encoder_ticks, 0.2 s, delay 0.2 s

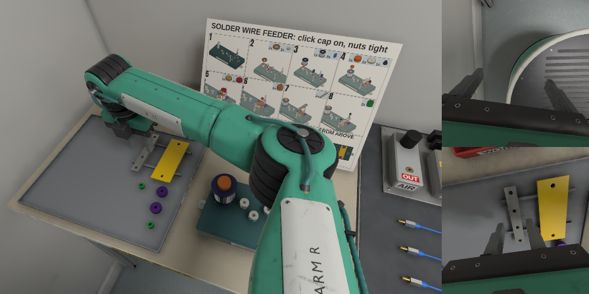R joints 77 0 -87 70 -104 89 -104, 604 116 912, 0 0 -100, -9 -100 0, 38. L joints -32 8 -10 85 0 -43 1, 185 247 432, 16 -1 -99, -20 -98 -2, 110. Torso joints 667. Camera 262 -185 1434, 58 16 -80, 22 -97 -3
2920,2043,1062,2847,867,3056,863,38,1683,2142,1935,3018,2050,1556,2062,110,667

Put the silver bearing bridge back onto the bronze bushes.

2913,2046,1057,2848,860,3046,862,38,1683,2142,1935,3018,2050,1556,2062,110,667
